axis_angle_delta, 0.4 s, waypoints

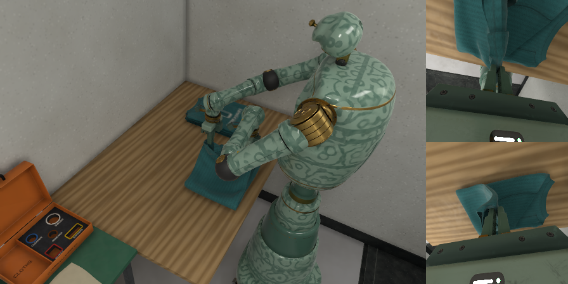R 450 51 187, 0 3 -100, 0 -100 -3, 6. L 274 49 188, 0 3 -100, 1 -100 -3, 6. Base. Camera -49 1098 1203, 32 -68 -66, -88 -47 6

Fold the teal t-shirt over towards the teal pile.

right position: 0.0 -4.7 -1.6; rotation: -0.95 0.14 -0.26 1.6; gripper: 0.8
left position: 0.0 -4.7 -1.6; rotation: -0.99 -0.16 -0.06 1.6; gripper: 0.4
base: 0.0 -0.1 0.0
